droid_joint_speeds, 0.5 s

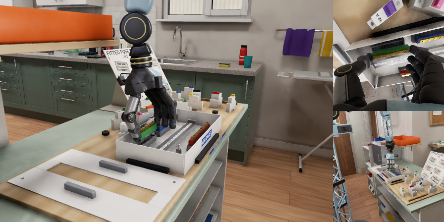R joints 21 75 3 99 -18 14 132, 579 -179 79, -13 2 -99, -70 -71 7, 94, tips 0 -53 175, 30 61 178, 0 65 178, -30 65 178. Torso joints 961. Camera 584 564 352, -7 -96 -29, -100 7 2

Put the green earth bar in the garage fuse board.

[-0.01, 0.04, 0.00, -0.03, 0.01, 0.00, -0.01, 0.48, 0.000, 0.000, 0.000, 0.000, 0.000, 0.000, 0.000, 0.000, 0.000, 0.000, 0.000, 0.000, 0.000]
